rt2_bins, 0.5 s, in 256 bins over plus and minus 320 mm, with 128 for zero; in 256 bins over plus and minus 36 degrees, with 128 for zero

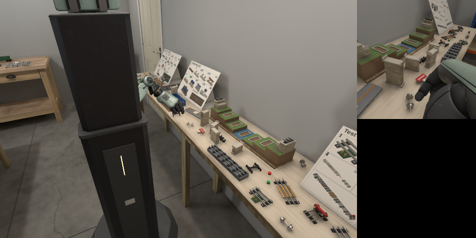R 191 -419 100, 17 -48 -86, -94 -33 0, 33, tips 20 20 149, 20 92 150, 8 52 90, -13 48 79. Base. Camera -869 32 692, 80 -34 -50, -40 -92 -1

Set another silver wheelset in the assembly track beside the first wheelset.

0 101 129 130 128 128 88 181 128 128 128 128 128 128 128 128 128 128 128 128 128 128 128
